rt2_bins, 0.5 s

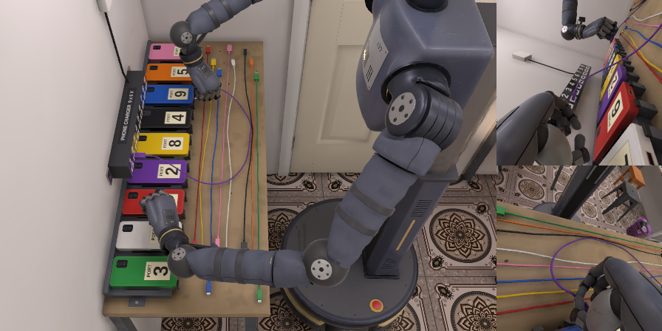R 530 -224 49, 23 -8 -97, -81 54 -23, 0, tips 18 41 107, 19 51 108, 7 45 62, -10 43 55, -22 42 50. L 631 195 80, 64 -42 -64, 2 85 -53, 1, tips 17 -35 106, 18 -58 108, 6 -43 74, -10 -40 66, -21 -39 59. Base. Camera 368 805 1144, 2 -58 -82, -100 -3 0

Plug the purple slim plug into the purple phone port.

0 144 144 130 129 130 80 255 128 128 128 128 128 128 128 128 128 128 128 128 128 128 128 128 128 128 128 128 128 254 128 128 128 128 128 128 128 128 128 128 128 128 128 128 128 128 128 128
